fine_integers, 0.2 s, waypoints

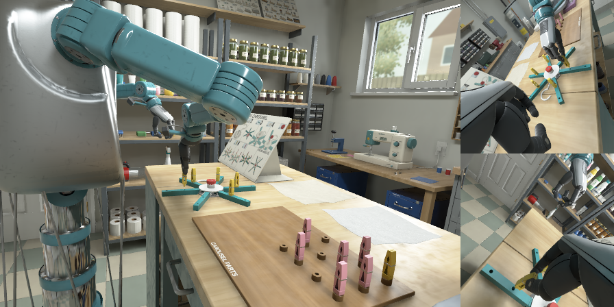R 340 -78 88, 1 4 -100, 38 93 4, 1, tips 15 35 124, 16 56 125, 7 46 62. L 377 164 153, 0 0 -100, -50 87 0, 6, tips 17 -31 107, 18 -62 108, 6 -44 74. Base. Camera -95 -855 316, 62 76 -19, 78 -62 5
34042,-7833,8761,6016,30750,596,62,1487,3536,12371,1592,5642,12546,664,4555,6233,37702,16370,15331,8111,-30307,-31,641,1709,-3149,10671,1804,-6229,10774,639,-4350,7366,0,0,0

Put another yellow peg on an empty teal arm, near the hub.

34042,-7833,7361,6027,30746,549,0,1681,5143,11812,1881,3979,11824,662,4552,6214,37752,16300,15394,8054,-30332,-43,694,1711,-3134,10576,1802,-6221,10766,638,-4357,7286,-7,4,1
